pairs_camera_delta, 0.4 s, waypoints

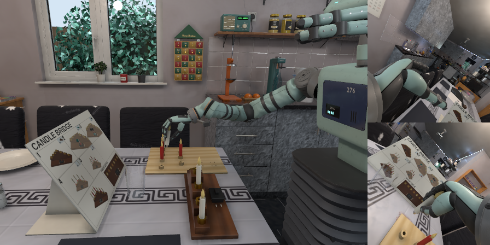R -61 57 915, -46 87 17, -88 -42 -22, 10, tips 13 28 104, 20 51 105, 5 51 104. L 166 -120 304, -87 1 49, 48 -18 86, 81, tips 13 10 103, 18 -89 104, 3 -89 105. Base. Camera 464, 2 -97 -26

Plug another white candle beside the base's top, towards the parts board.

R: position x=+56 y=-10 z=-81 rotation rx=+0.0 ry=-5.2 rz=-3.8 grip=-10 thumb thumb_x=+0 thumb_y=+10 thumb_z=-3 index index_x=-1 index_y=-5 index_z=-2 middle middle_x=+0 middle_y=-4 middle_z=-2 | L: position x=+0 y=+0 z=+0
